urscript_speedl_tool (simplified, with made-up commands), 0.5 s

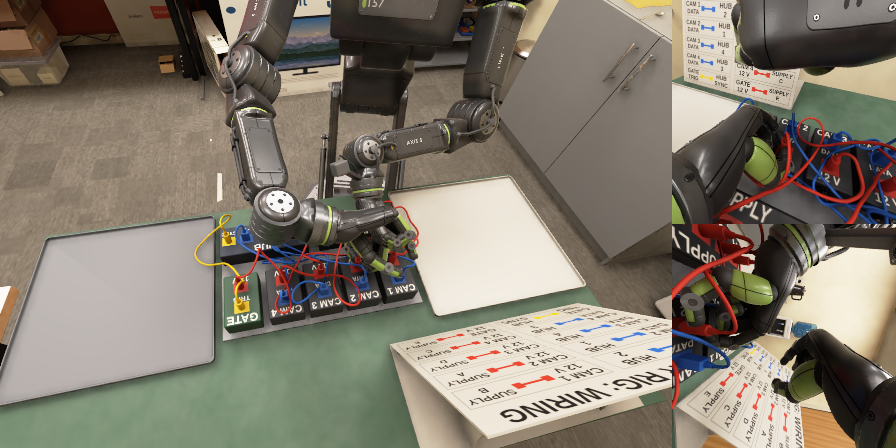R 133 456 240, 70 48 -52, 66 -15 74, 13, tips 15 27 124, 15 67 125, 6 43 74, -10 41 66, -22 39 59. L 70 565 286, -38 78 -50, -76 4 65, 2, tips 18 -35 107, 19 -57 108, 6 -46 63, -10 -43 56, -22 -42 51. Base. Camera 625, 4 82 56, 100 -5 0

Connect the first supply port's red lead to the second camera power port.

right: speedl(in_tool([0.000, 0.000, 0.000, 0.00, 0.00, 0.00]), a=5)
right: rq_move(220)
right: set_thumb([0.000, 0.000, 0.000])
right: set_index([0.000, 0.000, 0.000])
right: set_middle([0.000, 0.000, 0.000])
right: set_ring([0.000, 0.000, 0.000])
right: set_little([0.000, 0.000, 0.000])
left: speedl(in_tool([0.004, 0.000, -0.006, 0.00, 0.00, 0.00]), a=5)
left: rq_move(254)
left: set_thumb([0.000, 0.000, 0.000])
left: set_index([0.000, 0.000, 0.000])
left: set_middle([0.000, 0.000, 0.000])
left: set_ring([0.000, 0.000, 0.000])
left: set_little([0.000, 0.000, 0.000])
set_base([0.000, 0.000, 0.000])
